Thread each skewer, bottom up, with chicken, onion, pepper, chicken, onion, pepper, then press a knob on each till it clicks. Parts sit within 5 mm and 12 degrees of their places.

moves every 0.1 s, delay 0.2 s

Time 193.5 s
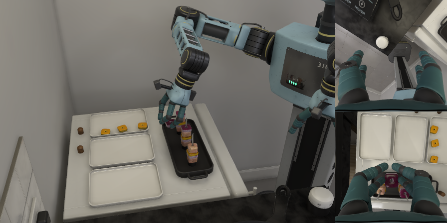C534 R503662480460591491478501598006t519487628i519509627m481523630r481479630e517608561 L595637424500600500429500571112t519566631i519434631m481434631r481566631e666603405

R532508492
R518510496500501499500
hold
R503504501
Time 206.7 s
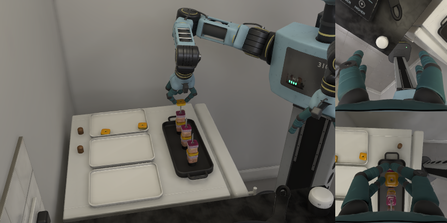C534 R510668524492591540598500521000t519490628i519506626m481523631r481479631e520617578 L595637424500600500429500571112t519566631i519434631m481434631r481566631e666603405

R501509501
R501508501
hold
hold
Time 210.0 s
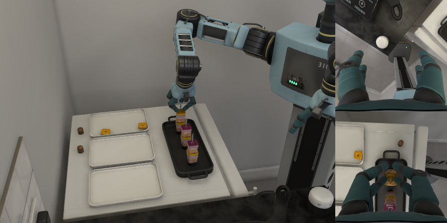C534 R510676524491592539598500521009t519487631i519512631m481515631r481483632e519618579 L595637424500600500429500571112t519566631i519434631m481434631r481566631e666603405

R500495501m500517500r500487499
R500484501500497500500m500519500r500485499
R498471501500492500500m500508500r500493500
R488461504500481500500i500502500m500500499r500499500
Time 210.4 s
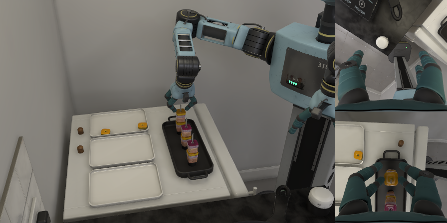C534 R510675524491592539598500522038t519473631i519526631m481529631r481472631e520618579 L594637424500600500429500571112t519566631i519434631m481434631r481566631e666603405

R474459507500471500500m500496500
R460478510500462500500
R452502512500458501500
R451524512501455501500r500501500
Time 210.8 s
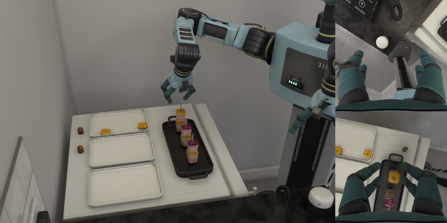C534 R503664526482592535589500546040t519472631i519528631m481529631r481471631e521617582 L595637424500600500429500571112t519566631i519434631m481434631r481566631e666603405

R453536511501454502500
R455542510500454502500
R456544509500454502500
R456547509499455501500
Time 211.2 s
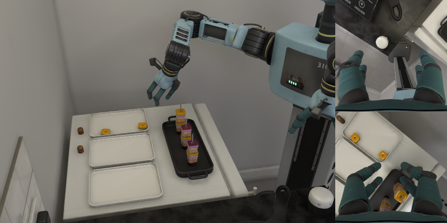C534 R488673529468592523558499582040t519472631i519528631m481528631r481472631e525624590 L595637424500600500429500571112t519566631i519434631m481434631r481566631e666603405

R457550510500456501500
R464549509499463501500
R474544507499472502500
R485533504499483502500
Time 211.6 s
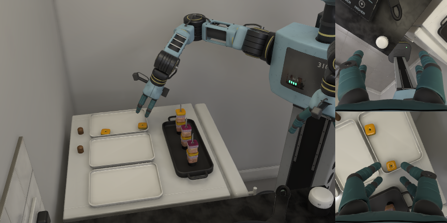C534 R474687531461592506515500599040t519472631i519528631m481528631r481472631e529628596 L595637424500600500429500571112t519566631i519434631m481434631r481566631e666603405

R493523502
hold
R501506500
R501501500500499500500
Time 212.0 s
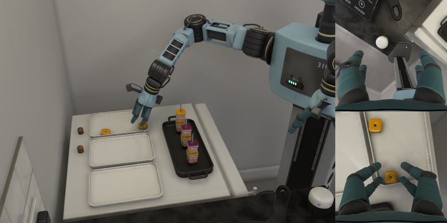C534 R470696532460592500501500600040t519472631i519528631m481528631r481472631e530630597 L595637424500600500429500571112t519566631i519434631m481434631r481566631e666603405

hold
hold
hold
R501504501
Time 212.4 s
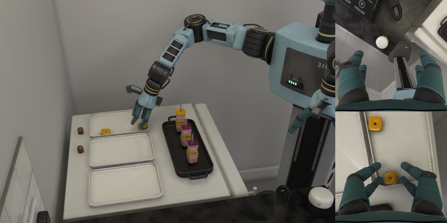C534 R470697532460592500500500600040t519472631i519528631m481528631r481472631e530630597 L595637424500600500429500571112t519566631i519434631m481434631r481566631e666603405

R502509501500500501500
R502512501
R502511500
hold
R501503500
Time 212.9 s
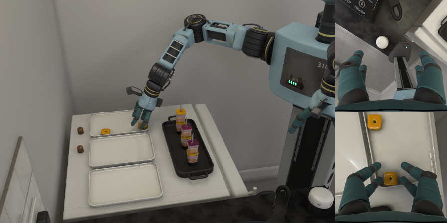C534 R470700532459591500500500600040t519472631i519528631m481528631r481472631e530630596 L595637424500600500429500571112t519566631i519434631m481434631r481566631e666603405

hold
hold
R501501500t500506500i500494500m500494500r500505500
R501502500t500502500i500498500m500498500r500502500
Rt500505499i500492498m500492499r500507499
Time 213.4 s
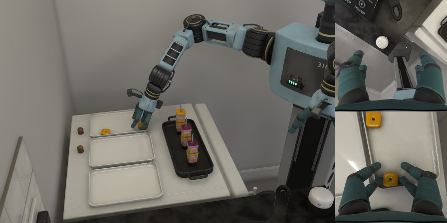C534 R470701532459591500500500600040t519472631i519528631m481528631r481472631e529630596 L595637424500600500429500571112t519566631i519434631m481434631r481566631e666603405

Rt500508498i500487497m500486497r500513497
Rt500510497i500484496m500483496r500516496
Rm500485496
Rt500505499m500484496r500514496
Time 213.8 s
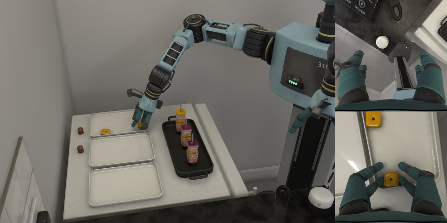C534 R470701532459591500500500600021t519480630i519517629m481524630r481477630e529630596 L595637424500600500429500571112t519566631i519434631m481434631r481566631e666603405

hold
R501500500
R502492500
R505482497499499500500
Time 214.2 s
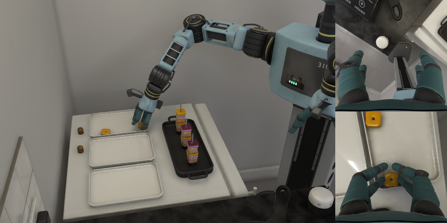C534 R470701532459591500500500600006t519487628i519509627m481523630r481478630e529630596 L595637424500600500429500571112t519566631i519434631m481434631r481566631e666603405

R514466490499498500500
R525454481500497500500
R536448473500495500500
R544447466500494500500
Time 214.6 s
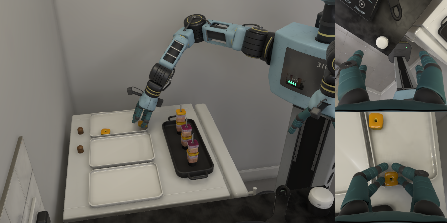C534 R472695531459591499499501600006t519487628i519508627m481522631r481478630e530630597 L594637424500600500429500571112t519566631i519434631m481434631r481566631e666603405

R548447463500494500500
R550449461500493500500
R551450461501493500500
R553453460501493500500e482476470
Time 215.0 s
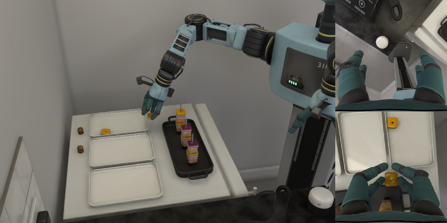C534 R484679520459591496493501600006t519487628i519508627m481522631r481478630e528627595 L595637424500600500429500571112t519566631i519434631m481434631r481566631e666603405

R554460459501494500500e480473465
R554470459500494500500e482470461
R548485464
R538497471500496499500
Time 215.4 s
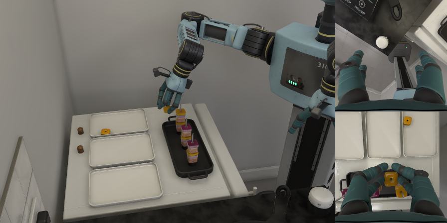C534 R500665507459591494486500599005t519487628i519508627m481522631r481478630e522620585 L595637424500600500429500571112t519566631i519434631m481434631r481566631e666603405

R525505482
R513508491
R506507497
hold
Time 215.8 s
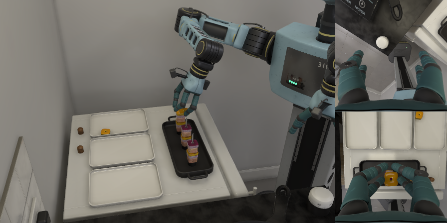C534 R511664498459591493482500598005t519487628i519508627m481522631r481478630e519615577 L595637424500600500429500571112t519566631i519434631m481434631r481566631e666603405

hold
hold
hold
hold
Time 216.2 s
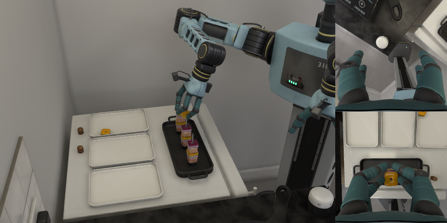C534 R512665498460591492482500598005t519487628i519508627m481522631r481478630e519616577 L595637424500600500429500571112t519566631i519434631m481434631r481566631e666603405

R501501501500504500500
R501503502500507500500
R501506501500507500500
R501509501
R501511501
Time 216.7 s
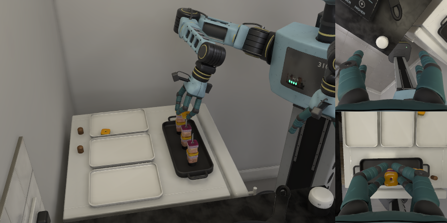C534 R512666498460591494486500599005t519487628i519508627m481522631r481478630e519616576 L595637424500600500429500571112t519566631i519434631m481434631r481566631e666603405

R501511501
R501510501
R501509501
hold
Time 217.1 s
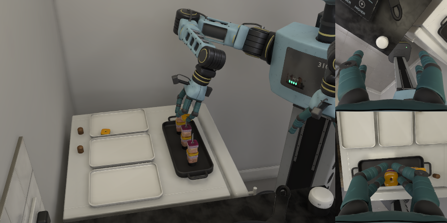C534 R512669498460591495488500599005t519487628i519508627m481522631r481478630e519616576 L595637424500600500429500571112t519566631i519434631m481434631r481566631e666603405

R500505500
hold
hold
hold
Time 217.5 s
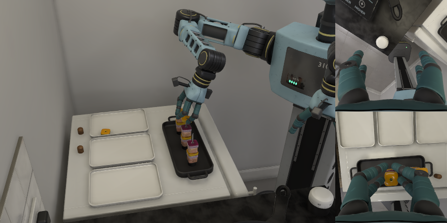C534 R512671498460591495488500599005t519487628i519508627m481522631r481478630e518617576 L595637424500600500429500571112t519566631i519434631m481434631r481566631e666603405

R501499500
R501498500t500497501i500504501m500490497r500510497
R500494500t500491502i500512503m500498499r500502499
R500491500t500486502i500518503m500505500r500495500
R499488500i500516503m500506500r500494501
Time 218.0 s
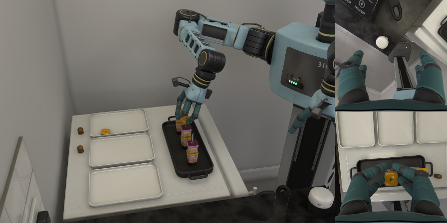C534 R511670498460591495488500599013t519483629i519512628m481523631r481478630e518617575 L595637424500600500429500571112t519566631i519434631m481434631r481566631e666603405

R499487500t500493501r500494501
R500490501r500497501
R500494501m500501500r500499500
hold
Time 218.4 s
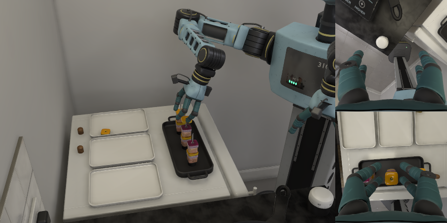C534 R511667498460591495488500599039t519472631i519527631m481528631r481472631e519616576 L595637424500600500429500571112t519566631i519434631m481434631r481566631e666603405

hold
hold
R501500500t500512500i500488500m500489500r500512500
R501502500
R501504500t500512500i500488500m500488500r500512500
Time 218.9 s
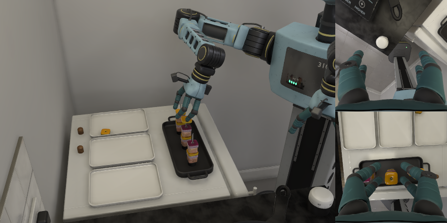C534 R511666498460591495488500599035t519474631i519526631m481526631r481474631e519616576 L595637424500600500429500571112t519566631i519434631m481434631r481566631e666603405

R501506500t500503499i500496499m500496499r500504499
R501512501t500506498i500491497m500492498r500509497
R501518501t500501500i500498500m500499500r500502500
R501524501t500504499i500494499m500495499r500506499
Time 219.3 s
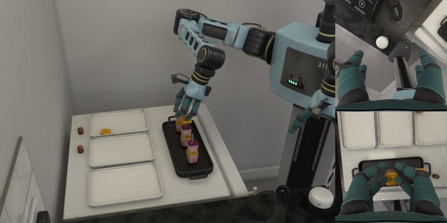C534 R511668498460591495488500599013t519485630i519514630m481516630r481485630e518616576 L595637424500600500429500571112t519566631i519434631m481434631r481566631e666603405

R501528501t500506498i500492497m500492497r500508497
R500523501t500507497i500490495m500490496r500510496
Rt500506498i500492497m500491497
Rt500495503i500507504m500504504r500493504
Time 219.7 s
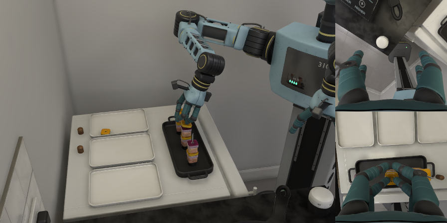C534 R511675498460591495488500599000t519492628i519506628m481510628r481492628e518618575 L595637424500600500429500571112t519566631i519434631m481434631r481566631e666603405

Rt500494503i500508504m500505504r500492504
Rm500507505r500491505
Rr500491504
Rt500494500i500507500m500515504r500484504
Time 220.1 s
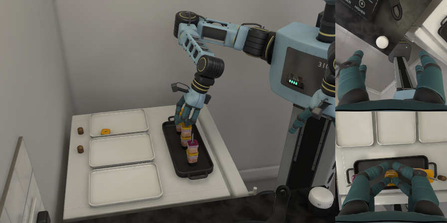C534 R511676498460591495488500599009t519487631i519512631m481509629r481491629e518619575 L595637424500600500429500571112t519566631i519434631m481434631r481566631e666603405

R500501500t500482500i500518500m500530502r500469502e500496499
R500496500t500483500i500518500m500535501r500464501
R498487501i500513500m500534500r500465500
R493476504m500510499r500494499
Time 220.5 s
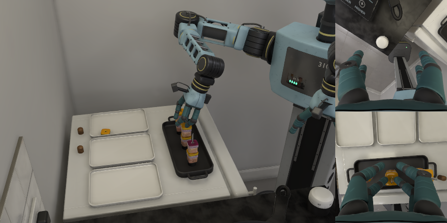C534 R511676498460592495488500599037t519473631i519526631m481528632r481470632e518618575 L595637424500600500429500571112t519566631i519434631m481434631r481566631e666603405

R475477510500502501500m500495500r500507500
R454486516500503501500m500490500r500511500
R436501520500504500500m500492500r500508500
R426514523500505500500
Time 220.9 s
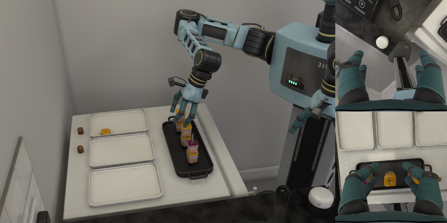C534 R505670500460591496489500599047t519468631i519531631m481536631r481464631e519618578 L595637424500600500429500571112t519566631i519434631m481434631r481566631e666603405

R422522525500505500500
R422525526500505501500
R422526526500506501500
R422526526500506502500e497502493
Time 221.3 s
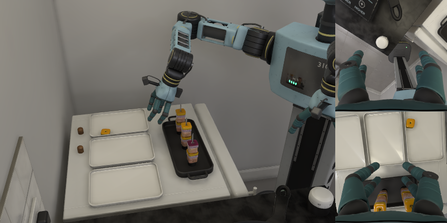C534 R481675507461592498495500600047t519468631i519532631m481532631r481468631e521622583 L595637424500600500429500571112t519566631i519434631m481434631r481566631e666603405

R422527525500506502500
R422526525500505502500
R424527524500505502500
R428527523500504502500
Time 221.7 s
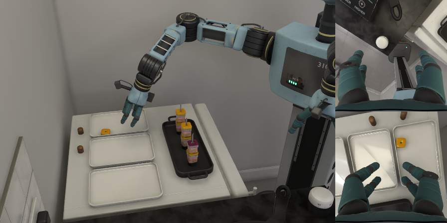C534 R457683515461592500501500600047t519468631i519532631m481532631r481468631e519622579 L595637424500600500429500571112t519566631i519434631m481434631r481566631e666603405

R442528519500504502500
R458527514
R476523508
R489517504
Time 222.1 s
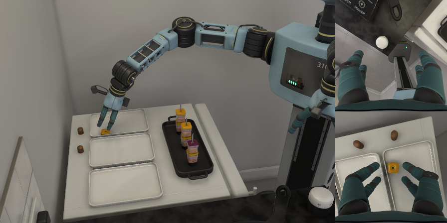C534 R437692522461592502505500600047t519468631i519532631m481532631r481468631e516625570 L595637424500600500429500571112t519566631i519434631m481434631r481566631e666603405

hold
R500504500
hold
hold
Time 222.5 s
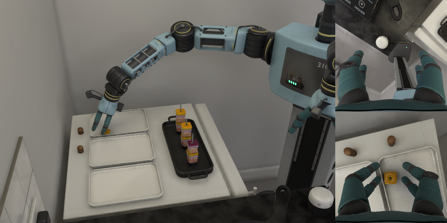C534 R434697523460591502506500600047t519468631i519532631m481532631r481468631e515626567 L595637424500600500429500571112t519566631i519434631m481434631r481566631e666603405

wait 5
R502499500
hold
hold
R502497491496500500500
R502496483493500500500
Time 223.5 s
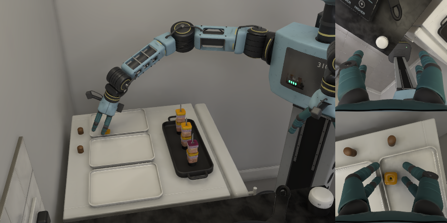C534 R434697523459591502506500600047t519468631i519532631m481532631r481468631e515627567 L595637424500600500429500571112t519566631i519434631m481434631r481566631e666603405

R502495477491500500500
R501496478492500501500
R501500484494500501500
R501504491
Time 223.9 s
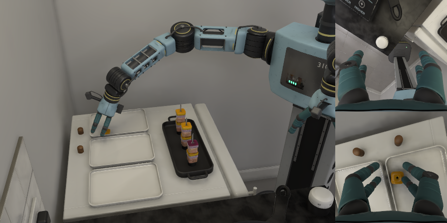C534 R434696517459591495506508600047t519468631i519532631m481532631r481468631e515627566 L595637424500600500429500571112t519566631i519434631m481434631r481566631e666603405

R502505496
R502504499
R501502503
R500501506
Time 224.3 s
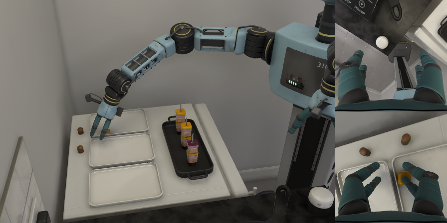C534 R434697515459591493506511599047t519468631i519532631m481532631r481468631e515627565 L595637424500600500429500571112t519566631i519434631m481434631r481566631e666603405

R499500511
R499499514
R499499515
R499499513
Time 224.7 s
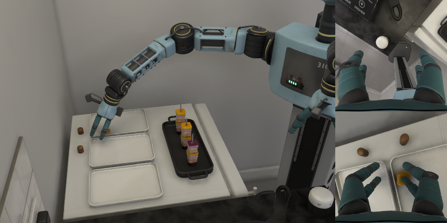C534 R433698517458591493506511599047t519468631i519532631m481532631r481468631e515628567 L595637424500600500429500571112t519566631i519434631m481434631r481566631e666603405

R500497508
R500495506
R501492509503500500500
R502491515506500499500
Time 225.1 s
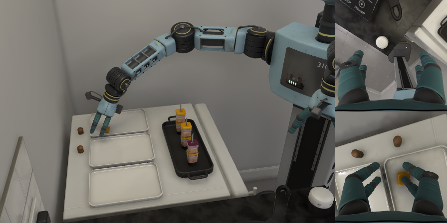C534 R433698520458591492506511599047t519468631i519532631m481532631r481468631e516628569 L595637424500600500429500571112t519566631i519434631m481434631r481566631e666603405

R503493519508500499500
R503495521509500499500
R502500516
R502503510
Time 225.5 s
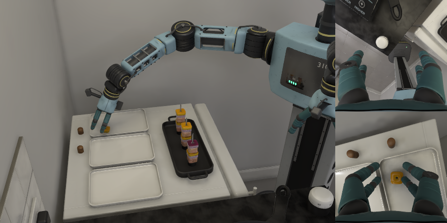C534 R433696525459591499506504600047t519468631i519532631m481532631r481468631e516627570 L595637424500600500429500571112t519566631i519434631m481434631r481566631e666603405

hold
hold
hold
hold
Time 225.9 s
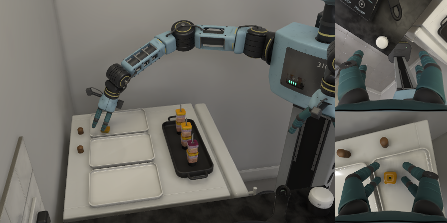C534 R433697528460592502506501600047t519468631i519532631m481532631r481468631e516627571 L595637424500600500429500571112t519566631i519434631m481434631r481566631e666603405

R502504499501501501500
R502510498e498500491 Le500500500
R502512498
R501511498
hold
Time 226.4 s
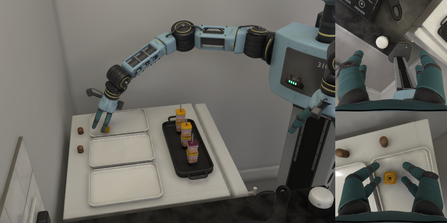C534 R434699528459591503506500600047t519468631i519532631m481532631r481468631e516627569 L595637424500600500429500571112t519566631i519434631m481434631r481566631e666603405

R501503500
hold
hold
hold
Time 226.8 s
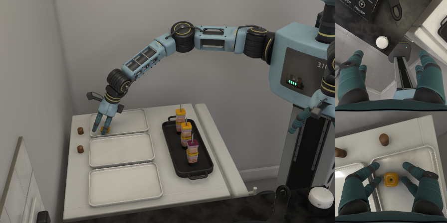C534 R433701527459591503506500600047t519468631i519532631m481532631r481469631e516627569 L595637424500600500429500571112t519566631i519434631m481434631r481566631e666603405

R502501501t500506500i500494500m500494500r500506500
R502502501t500512500i500488500m500488500r500512500
Rt500512500i500488500m500488500r500512500
Rt500505500i500493500m500489500r500511500
Rt500505500i500494500m500500499r500500499
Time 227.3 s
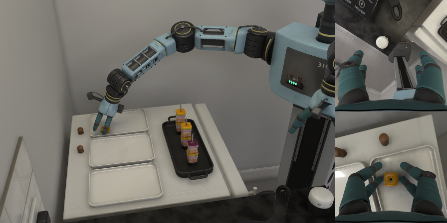C534 R434701527459591503506500600028t519479631i519523631m481524631r481476631e516627569 L595637424500600500429500571112t519566631i519434631m481434631r481566631e666603405

Rt500502499i500497499m500495498r500505498
Rt500505498i500492497m500490497r500510497
Rt500507497i500488495m500484496r500516496
R501500500t500507497i500489495m500483495r500517495
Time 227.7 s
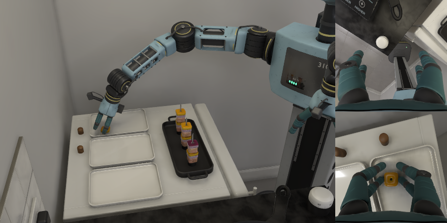C534 R434701527459591503506500600018t519483630i519517630m481524631r481476631e516627569 L595637424500600500429500571112t519566631i519434631m481434631r481566631e666603405

R503492499i500493497m500484495
R508481496i500497499
R524469486500498500500i500499500
R542462475500497500500
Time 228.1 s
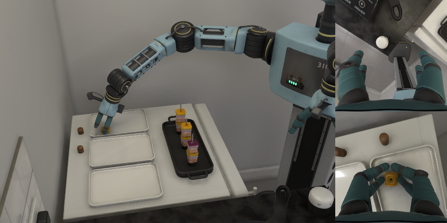C534 R434699527459591503506500600001t519490627i519506626m481522631r481478631e516627569 L594637424500600500429500571112t519566631i519434631m481434631r481566631e666603405

R558462466500496500500
R567465461500495500500
R571468458500494500500
R572470457501493500500
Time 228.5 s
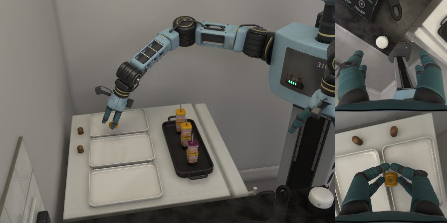C534 R448688518459591501503500600000t519490627i519506626m481522631r481478631e518623576 L595637424500600500429500571112t519566631i519434631m481434631r481566631e666603405

R573471456500493499500e499488494
R573471456500493499500e497486487
R574471456500493499500e496483482
R574472457500493499500
